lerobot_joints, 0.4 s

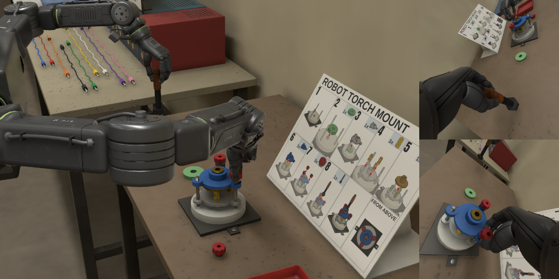R joints 97 40 -108 89 116 -44 -35, 555 -100 121, 0 -1 -100, 30 95 -1, 20, tips 14 22 105, 20 55 106, 5 55 105, -8 36 47, -18 35 43. L joints 102 87 -99 109 104 -58 -21, 463 360 190, 0 0 -100, -76 65 0, 15, tips 13 -24 105, 18 -53 106, 4 -50 106, -10 -45 102, -23 -46 92. Torso joints 706. Base. Camera 260 -1041 715, 22 86 -46, 97 -25 -2
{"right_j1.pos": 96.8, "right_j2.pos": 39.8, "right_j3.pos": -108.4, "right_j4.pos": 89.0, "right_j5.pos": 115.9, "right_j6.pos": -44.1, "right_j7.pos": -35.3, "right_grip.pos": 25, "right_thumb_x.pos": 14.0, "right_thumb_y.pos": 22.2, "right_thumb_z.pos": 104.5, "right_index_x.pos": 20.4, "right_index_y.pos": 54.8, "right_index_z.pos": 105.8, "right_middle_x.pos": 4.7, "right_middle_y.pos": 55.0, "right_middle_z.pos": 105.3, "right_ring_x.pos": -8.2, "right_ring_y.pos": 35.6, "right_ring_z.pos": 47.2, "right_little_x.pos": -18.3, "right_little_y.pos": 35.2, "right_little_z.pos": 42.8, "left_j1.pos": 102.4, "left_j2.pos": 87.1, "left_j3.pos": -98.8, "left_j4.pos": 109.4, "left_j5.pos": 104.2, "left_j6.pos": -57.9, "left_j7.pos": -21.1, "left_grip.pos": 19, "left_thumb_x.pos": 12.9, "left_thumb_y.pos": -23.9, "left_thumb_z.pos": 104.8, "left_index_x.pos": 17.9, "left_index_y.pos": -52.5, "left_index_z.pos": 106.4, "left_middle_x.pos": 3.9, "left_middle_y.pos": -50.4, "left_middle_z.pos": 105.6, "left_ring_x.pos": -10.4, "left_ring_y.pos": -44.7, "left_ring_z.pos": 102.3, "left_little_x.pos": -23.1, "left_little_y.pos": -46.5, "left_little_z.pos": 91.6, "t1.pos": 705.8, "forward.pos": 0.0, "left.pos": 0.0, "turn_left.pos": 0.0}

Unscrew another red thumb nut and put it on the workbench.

{"right_j1.pos": 94.0, "right_j2.pos": 38.9, "right_j3.pos": -104.2, "right_j4.pos": 85.1, "right_j5.pos": 120.6, "right_j6.pos": -50.0, "right_j7.pos": -46.6, "right_grip.pos": 6, "right_thumb_x.pos": 14.3, "right_thumb_y.pos": 40.5, "right_thumb_z.pos": 99.0, "right_index_x.pos": 18.5, "right_index_y.pos": 44.8, "right_index_z.pos": 102.7, "right_middle_x.pos": 4.9, "right_middle_y.pos": 47.8, "right_middle_z.pos": 102.5, "right_ring_x.pos": -8.2, "right_ring_y.pos": 35.7, "right_ring_z.pos": 47.2, "right_little_x.pos": -18.0, "right_little_y.pos": 34.8, "right_little_z.pos": 43.1, "left_j1.pos": 102.4, "left_j2.pos": 87.1, "left_j3.pos": -98.8, "left_j4.pos": 109.5, "left_j5.pos": 104.2, "left_j6.pos": -58.1, "left_j7.pos": -21.1, "left_grip.pos": 0, "left_thumb_x.pos": 14.8, "left_thumb_y.pos": -38.8, "left_thumb_z.pos": 100.7, "left_index_x.pos": 17.2, "left_index_y.pos": -38.8, "left_index_z.pos": 101.5, "left_middle_x.pos": 4.0, "left_middle_y.pos": -49.0, "left_middle_z.pos": 105.2, "left_ring_x.pos": -10.4, "left_ring_y.pos": -44.6, "left_ring_z.pos": 102.3, "left_little_x.pos": -23.0, "left_little_y.pos": -46.5, "left_little_z.pos": 91.6, "t1.pos": 706.0, "forward.pos": 0.1, "left.pos": -0.1, "turn_left.pos": 0.0}
